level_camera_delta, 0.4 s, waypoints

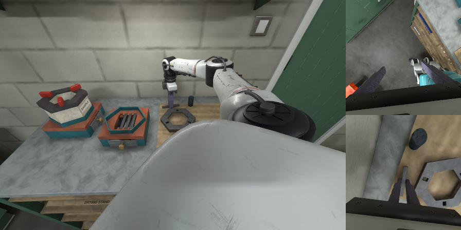R -14 501 669, 0 100 0, 24 0 -97, 17. L -391 92 -228, 0 100 0, 47 0 88, 128. Base. Head -62 41. Camera 1347, 0 66 75, 100 0 0

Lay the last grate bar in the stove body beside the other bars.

R499493500500500500483 B500500500
